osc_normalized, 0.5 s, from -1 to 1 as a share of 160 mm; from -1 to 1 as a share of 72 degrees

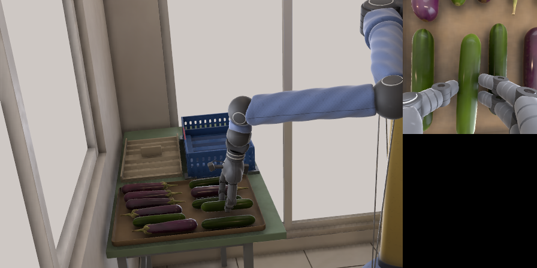R 605 -697 905, -6 -21 -97, -92 -36 14, 29, tips 0 -29 176, 15 22 178, -15 24 178. Base. Camera 2005 -266 1765, -87 -31 -38, -31 95 -7

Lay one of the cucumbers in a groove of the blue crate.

[-0.493, -0.176, 0.415, -0.155, -0.133, 0.013, 0.81, 0.000, 0.000, 0.000, 0.000, 0.000, 0.000, 0.000, 0.000, 0.000, 0.000, 0.000, 0.000]
